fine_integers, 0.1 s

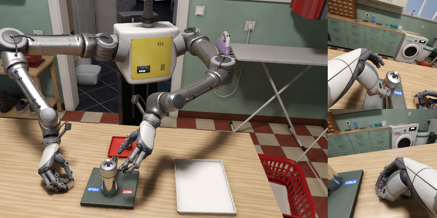R 581 -487 21, 45 45 -77, 70 -72 -1, 26, tips 15 27 134, 26 69 136, 7 69 136, -11 43 71. L 674 -300 162, -6 -71 -70, -100 8 0, 74, tips 11 -6 134, 26 -96 136, 7 -97 135, -11 -44 68. Base. Camera 1333 -454 773, -78 35 -52, 37 93 6
58054,-48715,2118,-25304,-10211,-9086,2553,1475,2746,13424,2613,6904,13579,709,6934,13554,-1064,4312,7137,67422,-30044,16162,16789,-18109,6992,7426,1124,-579,13400,2606,-9587,13580,709,-9663,13526,-1070,-4436,6846,0,0,0

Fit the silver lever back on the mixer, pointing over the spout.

58039,-48752,2072,-25311,-10190,-9091,985,1524,3785,13172,2462,6399,13428,659,6530,13351,-1063,4362,6991,66791,-26087,16698,16775,-18128,6913,8969,1023,181,13400,2525,-10404,13578,710,-10468,13528,-1073,-4363,7027,7,-8,2
